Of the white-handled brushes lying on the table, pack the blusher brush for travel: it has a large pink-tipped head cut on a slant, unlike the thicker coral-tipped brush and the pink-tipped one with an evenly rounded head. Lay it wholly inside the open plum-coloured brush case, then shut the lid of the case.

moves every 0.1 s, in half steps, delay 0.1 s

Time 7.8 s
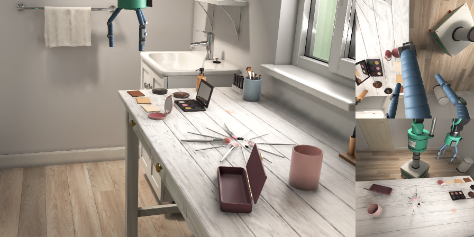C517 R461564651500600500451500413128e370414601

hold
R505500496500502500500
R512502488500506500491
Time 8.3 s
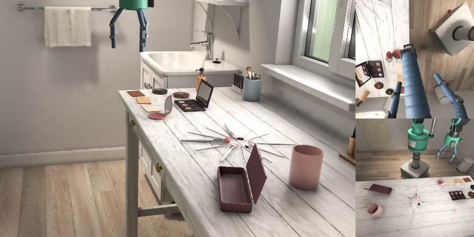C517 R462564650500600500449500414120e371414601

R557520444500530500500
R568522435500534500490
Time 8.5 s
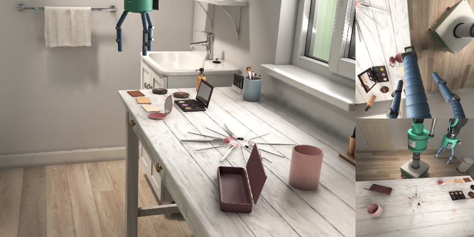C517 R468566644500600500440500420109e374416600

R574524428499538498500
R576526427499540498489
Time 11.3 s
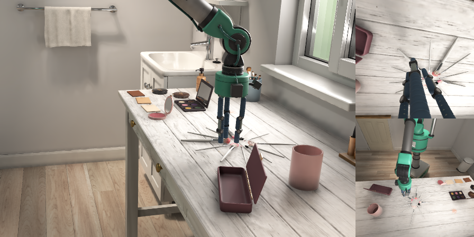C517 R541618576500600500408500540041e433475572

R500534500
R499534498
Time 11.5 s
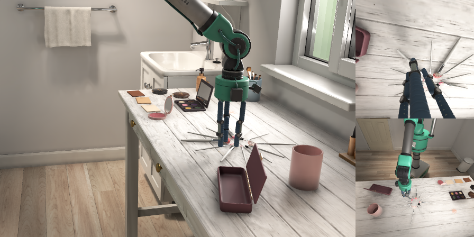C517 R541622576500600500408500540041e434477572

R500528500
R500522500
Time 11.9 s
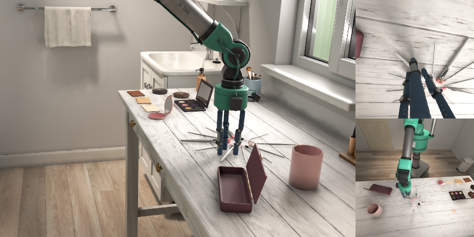C517 R541628575500600500408500540041e435482572

hold
R500500500500500500472
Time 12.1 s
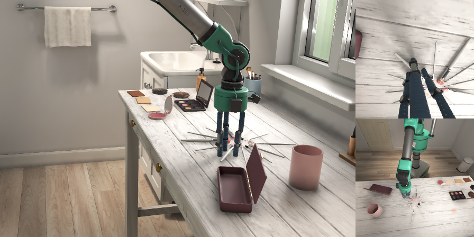C517 R541629575500600500408500540041e436483572

hold
hold
hold
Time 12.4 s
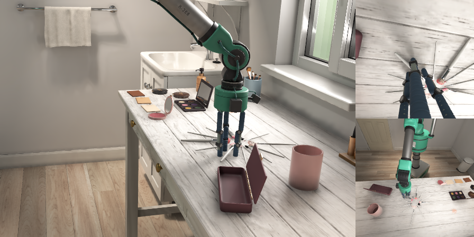C517 R541629575500600500408500540041e436483572

hold
hold
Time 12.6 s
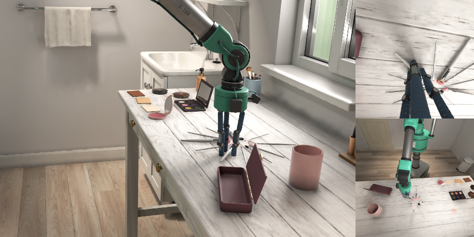C517 R541629575500600500408500540020e436483572

hold
hold
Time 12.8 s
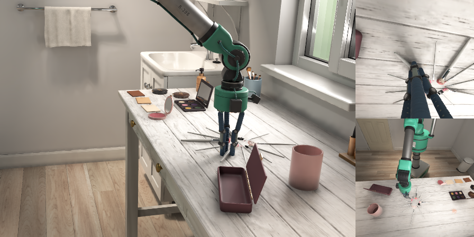C517 R541629575500600500408500540019e436483572

R498498501500500500492
hold
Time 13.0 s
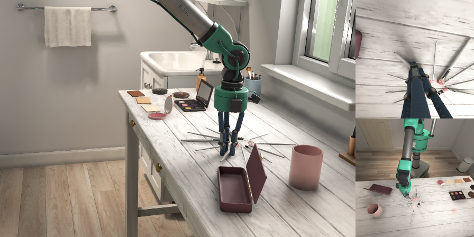C517 R541629575500600500408500540019e436483572

hold
hold
R500490500
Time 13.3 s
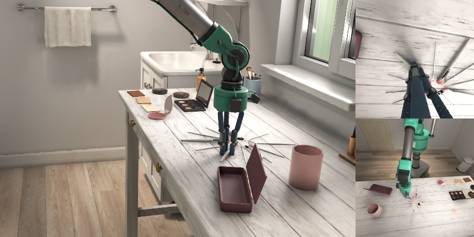C517 R541629576500600500408500540018e436482572

R502476499
R500456496
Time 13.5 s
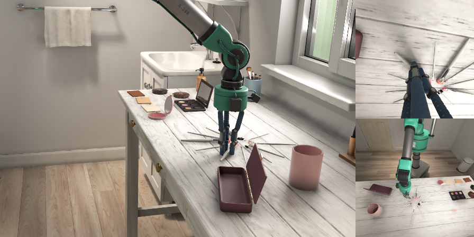C517 R541627576500600500408500540018e435482572

R499442492
R498426484500498500500
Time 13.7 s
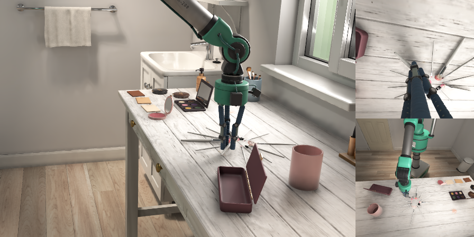C517 R541624575500600500408500540018e434479572

R497416471501496502500
R496414454501494502500
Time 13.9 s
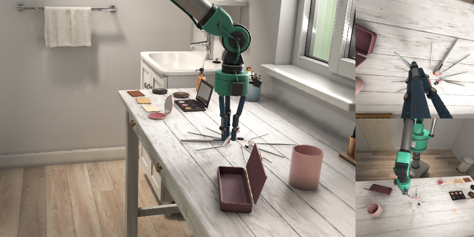C517 R541614573501600500408501539018e432474571

R495422441499494503500
R493440425499488503500
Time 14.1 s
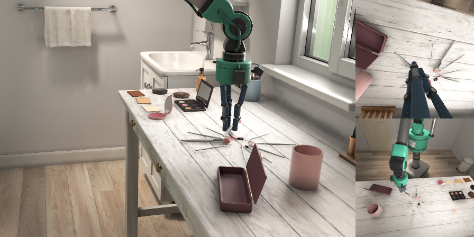C517 R541604567501600500407500537018e430468568

R490460409500482500500
R489480401500482500500
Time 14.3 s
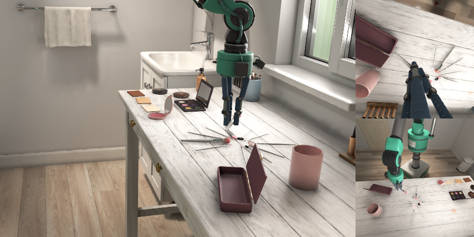C517 R540598558500600500405500532018e428463564

R489492401498482501500
R488498399498482501500
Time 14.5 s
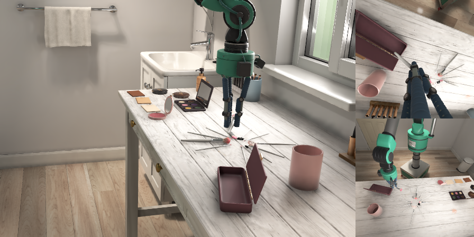C517 R539597547500600500403500525018e427462558

R488500399500482500500
R493504399500482500500
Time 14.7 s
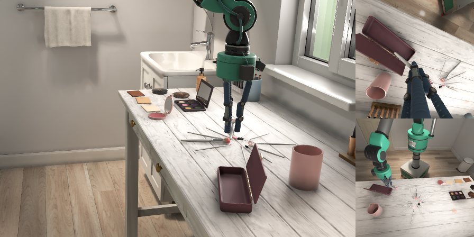C517 R538597539500600500402500520018e426462553

R496512402498484501500
R501518413498488501500
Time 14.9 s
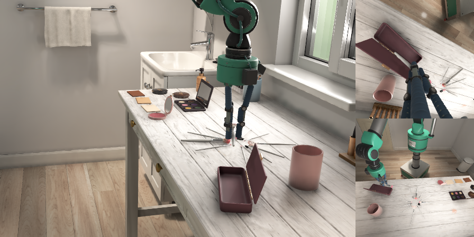C517 R537598525500600501401500511018e426463547

R503518429498492501500
R504514453497496499500
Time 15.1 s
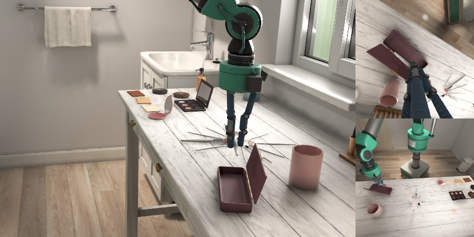C517 R537600516499600501400499507018e427466541

R504510472499498498500
R502502488499498498500
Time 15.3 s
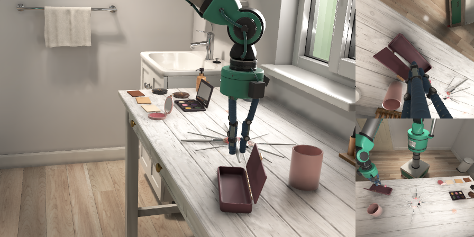C517 R538601511500600500400500506018e428468538

R501502497
hold
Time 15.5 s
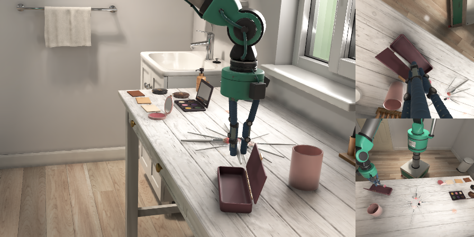C517 R538602510500600500400500505018e428469538

hold
R498510501
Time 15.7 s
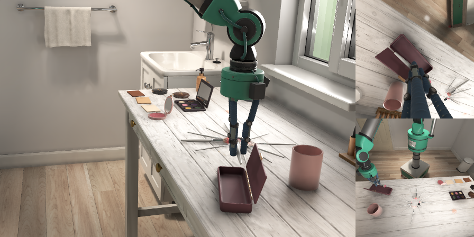C517 R538602510500600500400500505018e428469538

R497524499
R497550499
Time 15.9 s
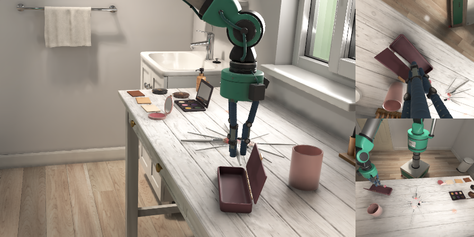C517 R538602510500600500400500505018e428469538

R497568499
R499576498
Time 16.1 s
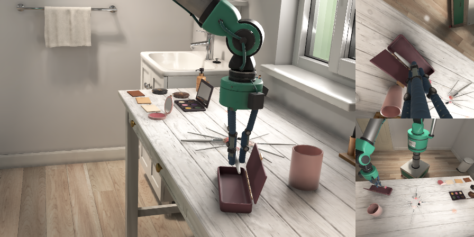C517 R537608510500600500400500505018e429472537

R499572498
R498558501
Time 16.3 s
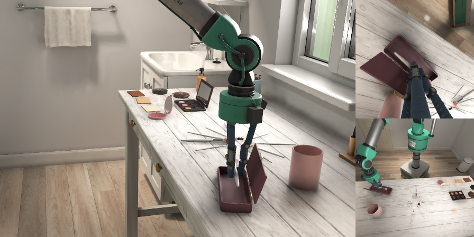C517 R537618510499600500400499505018e431478537

R498542501
R500526500
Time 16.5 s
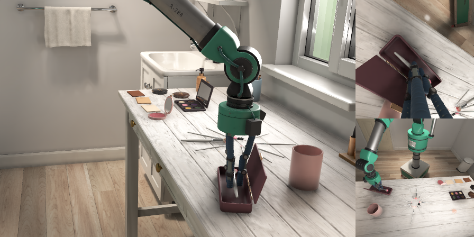C517 R537623510499600500400499505018e432482536

R500522500500502500511
R500512500
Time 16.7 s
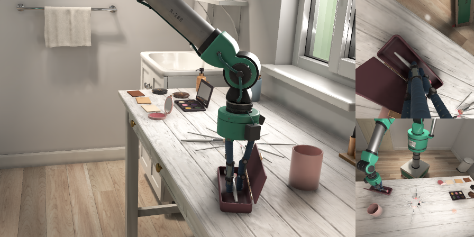C517 R537626510500600500400500505018e433484536

hold
hold
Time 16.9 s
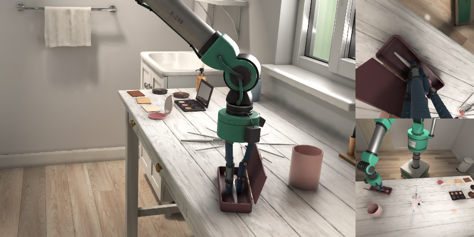C517 R537628510500600500400500506018e433485536

hold
hold
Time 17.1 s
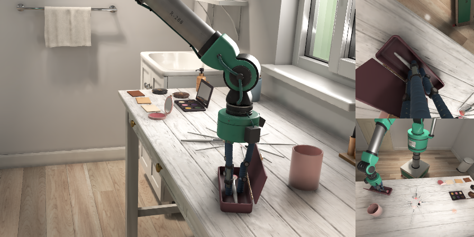C517 R537628510500600500400500506029e433485536

R500500500
R500492500
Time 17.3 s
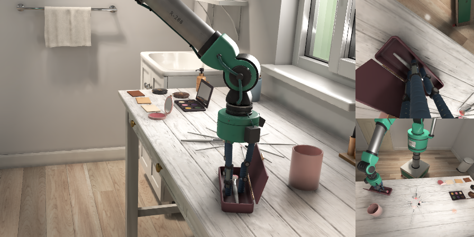C517 R537628510500600500400500506029e433485536

R500480500
R500458500
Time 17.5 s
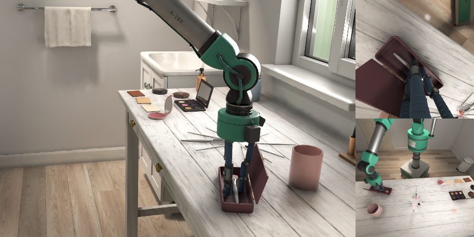C517 R537627510500600500400500506030e433485536

R500438500500500500503
R500420500
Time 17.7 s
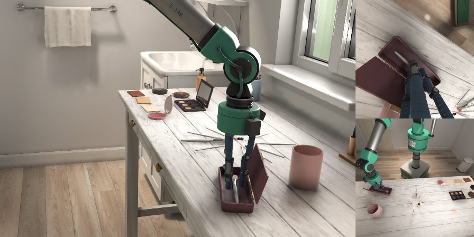C517 R537622510500600500400500506030e432482536

R500410500500500500506
R504412500
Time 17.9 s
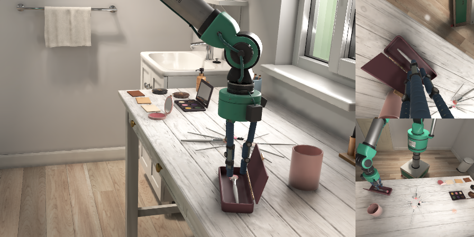C517 R537612510500600500400500506030e430476537

R513424501501500502540
R530454500501500502540
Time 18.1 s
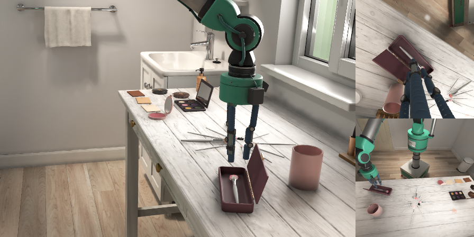C517 R538603510501600500400501506039e428470538

R544480501501500502540
R538500502501500502519
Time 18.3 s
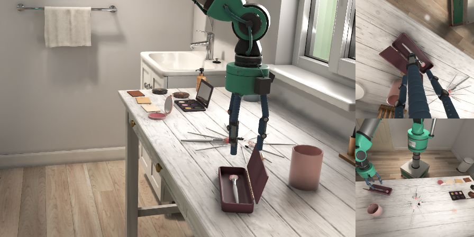C517 R541599510501600500400501506071e428470538

R527502502
R512500502
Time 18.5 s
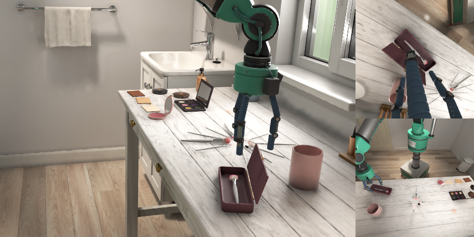C517 R546599510499600500400499506090e431475538

hold
hold
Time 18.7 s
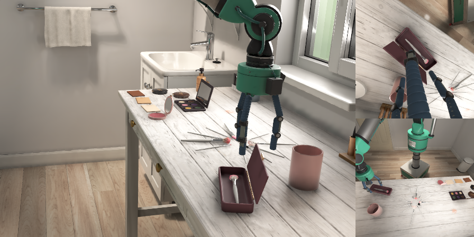C517 R547599510500600500400499506090e432476538

hold
R500510500
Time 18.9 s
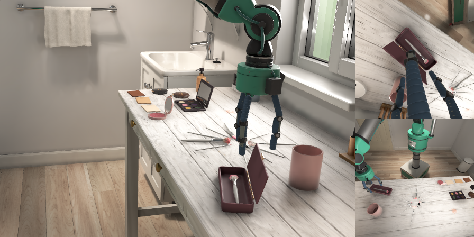C517 R547599510500600500400500506090e432476538

R500520500
R494534500
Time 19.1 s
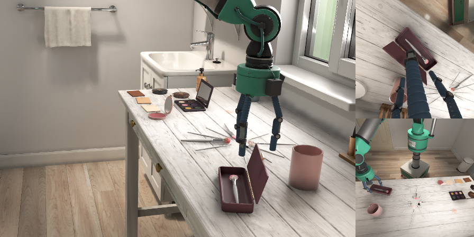C517 R547600510500600500400500506090e432477538

R487536501
R475524502
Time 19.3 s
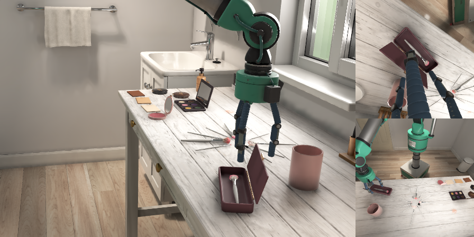C517 R546604511499600500400499506090e433478538

R464510502
R458500502
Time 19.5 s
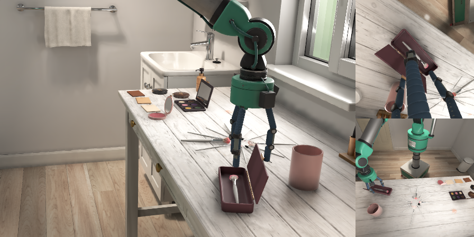C517 R543607511500600500400500506090e432477538

R458500502
R456504503
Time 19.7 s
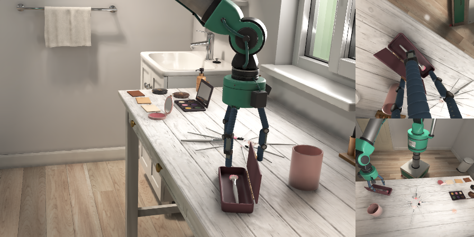C517 R539607511500600500400500506090e430473538

R456506503
R456514503
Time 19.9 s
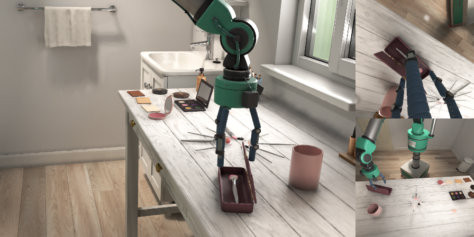C517 R533607511500600500400500506090e427469538

R460520502
R464526502
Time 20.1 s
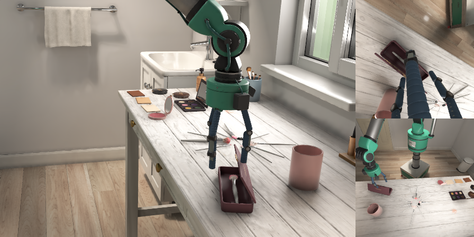C517 R529609512500600500400500506090e425466538

R468530502
R475530502
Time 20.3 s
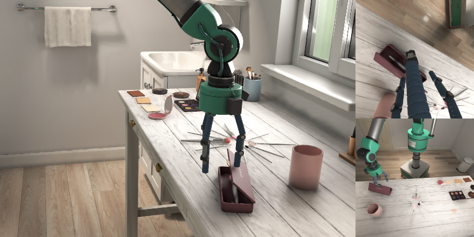C517 R526612512500600500400500506090e424465538

R483528501
R487524501
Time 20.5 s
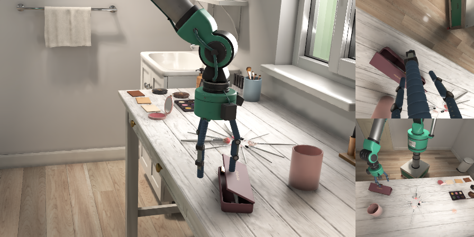C517 R522616512500600500400500506090e423465538

R491522499
R494520500
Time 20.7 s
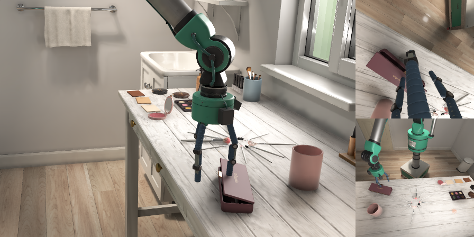C517 R521618512500600500400500506090e424466537

R496518500
R498514501
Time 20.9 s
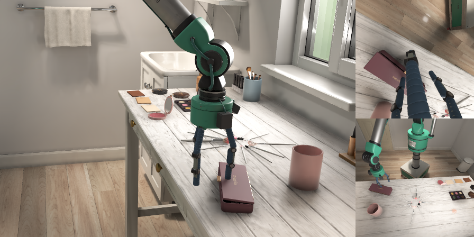C517 R521621512500600500400500506090e424467537

R498512501
R498508501
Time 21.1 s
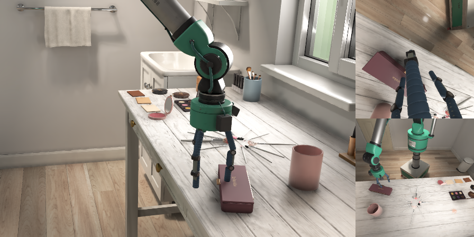C517 R521622512500600500400500506090e424468537

hold
hold
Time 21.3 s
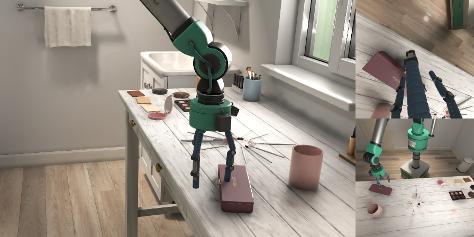C517 R521622512501600500400501506091e424468537

R496496502
R496480500
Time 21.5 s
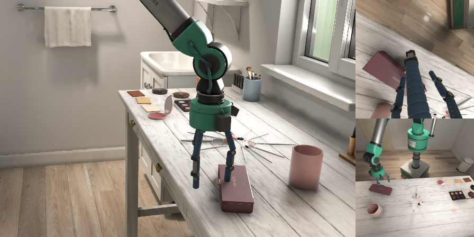C517 R520622512501600500400501506090e424467537

R496454500
R489430500500498500520
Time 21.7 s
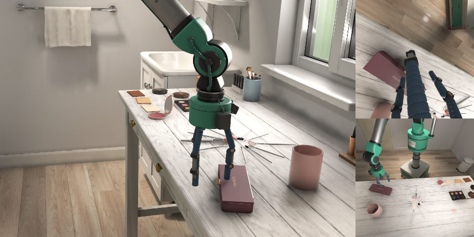C517 R520621512500600500400500506090e423466537

R477414503
R467406503501500502533
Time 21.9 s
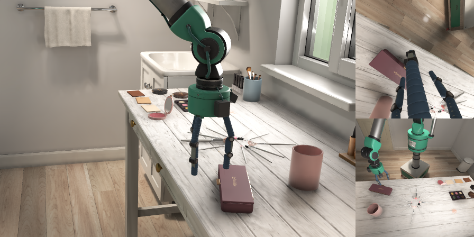C517 R518611512501600500400501505090e421461538

R466412501
R468426502501500502533
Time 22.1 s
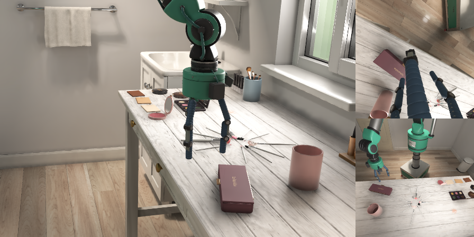C517 R516603512501600500400501506095e416453539

R477448503
R486468502
